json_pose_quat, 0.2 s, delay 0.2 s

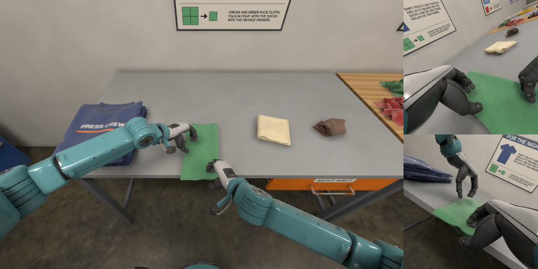R 421 -31 842, 24 35 -91, 95 9 29, 36, tips 15 21 125, 21 73 125, 4 72 125. L 539 45 880, 1 -33 -94, -87 46 -17, 37, tips 15 -21 125, 21 -73 125, 4 -72 126. Base. Head 0 49. Camera 134 0 1398, 66 0 -75, 0 -100 0
{"right": {"position": [0.421, -0.031, 0.842], "rotation": [0.026, -0.637, -0.739, -0.216], "gripper": 0.036, "thumb": [0.015, 0.021, 0.125], "index": [0.021, 0.073, 0.125], "middle": [0.004, 0.072, 0.125]}, "left": {"position": [0.539, 0.045, 0.880], "rotation": [0.082, 0.500, -0.849, 0.149], "gripper": 0.037, "thumb": [0.015, -0.021, 0.125], "index": [0.021, -0.073, 0.125], "middle": [0.004, -0.072, 0.126]}, "base": [0.000, 0.000, 0.000], "head": [0.001, 0.850]}

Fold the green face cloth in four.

{"right": {"position": [0.420, -0.036, 0.839], "rotation": [-0.021, -0.601, -0.754, -0.264], "index": [0.021, 0.072, 0.125]}, "left": {"position": [0.469, 0.061, 0.878], "rotation": [0.018, 0.528, -0.815, 0.236]}}
